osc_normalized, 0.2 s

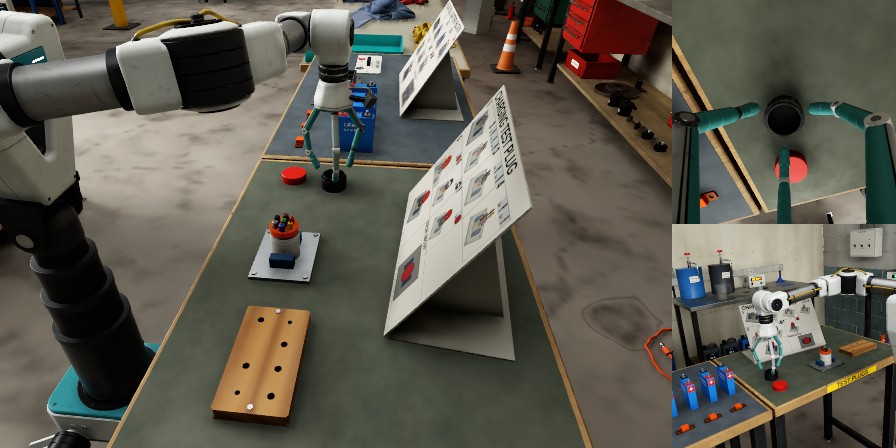R 539 240 50, 0 0 -100, -77 -64 0, 70, tips 0 -42 200, 36 21 199, -36 21 199. Base. Camera 626 -654 545, -7 80 -59, 100 9 0

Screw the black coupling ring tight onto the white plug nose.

[0.000, -0.004, -0.086, 0.000, 0.000, 0.000, 0.19, 0.000, 0.000, 0.000, 0.000, 0.000, 0.000, 0.000, 0.000, 0.000, 0.000, 0.000, 0.000]
